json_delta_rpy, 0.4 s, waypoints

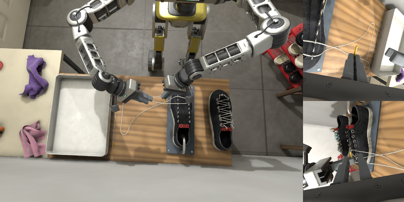R 535 -160 1057, 20 81 -55, 28 -59 -76, 20. L 507 -87 1016, 33 -46 -83, 1 -87 49, 3. Base. Camera 687 -129 1866, -18 -2 -98, -5 100 -1

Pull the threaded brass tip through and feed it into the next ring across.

{"right": {"position": {"x": 12.6, "y": -45.4, "z": 21.2}, "rotation": {"roll": -8.5, "pitch": 0.1, "yaw": -3.2}}, "left": {"position": {"x": 5.5, "y": 10.5, "z": -14.8}, "rotation": {"roll": 1.4, "pitch": 9.5, "yaw": 34.4}, "grip": 0.00}, "base": {"forward": 0.0, "left": 0.1, "turn_left": 0.0}}
